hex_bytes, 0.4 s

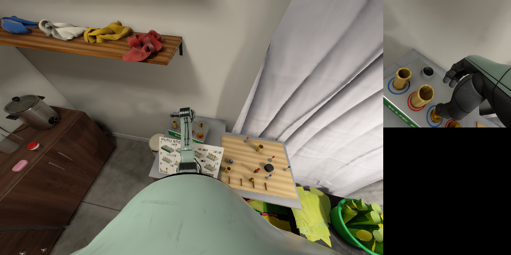R -14 801 653, 0 100 0, 23 0 97, 55, tips 20 19 148, 31 93 150, 8 93 149, -13 48 78. Base. Camera 1767, 2 80 60, 100 -2 0

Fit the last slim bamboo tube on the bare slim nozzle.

39F94680B7FB8007E386A8008008008008008008008008008007FD810800800800
